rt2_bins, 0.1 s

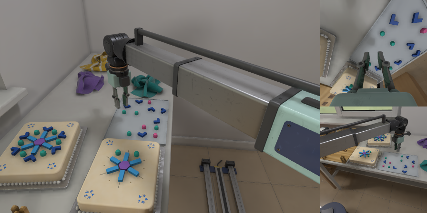R 892 136 92, -1 0 -100, 12 -99 0, 22. Base. Camera 208 379 538, 72 -44 -54, -51 -86 3

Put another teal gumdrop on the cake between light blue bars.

0 138 124 119 128 128 132 196 128 128 128
